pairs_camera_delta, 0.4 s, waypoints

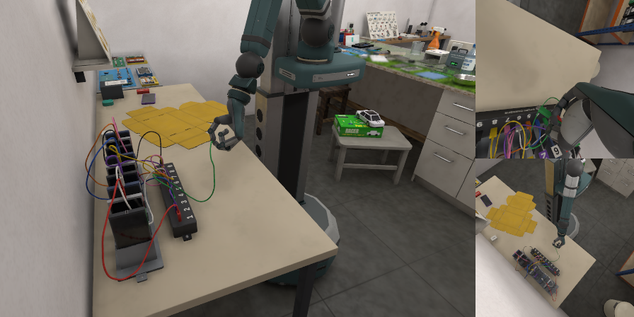R -75 -43 834, -83 54 15, 53 84 -11, 0, tips 18 39 107, 19 52 109, 6 46 63. Base. Camera 556, 0 -86 -51

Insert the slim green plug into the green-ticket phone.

position x=+13 y=+18 z=-91 rotation rx=-23.7 ry=+0.7 rz=+5.9 thumb thumb_x=+3 thumb_y=+21 thumb_z=-14 index index_x=+5 index_y=-20 index_z=-15 middle middle_x=+0 middle_y=-1 middle_z=+2 | base forward=+0 left=+0 turn_left=+0.0
